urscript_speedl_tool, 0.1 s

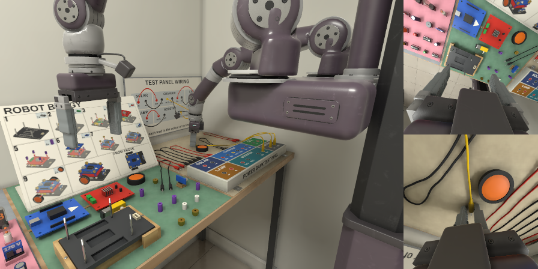R -43 341 1040, -8 100 5, 2 5 -100, 19. L -221 125 437, -1 100 0, 47 0 88, 94. Base. Camera 358, 0 27 96, 100 -1 0

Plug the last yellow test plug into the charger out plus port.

speedl(in_tool([0.036, 0.004, -0.002, 0.00, 0.00, 0.00]), a=5) # right
rq_move(205) # right
speedl(in_tool([0.000, 0.000, 0.000, 0.00, 0.00, 0.00]), a=5) # left
rq_move(0) # left
set_base([0.000, 0.000, 0.00])
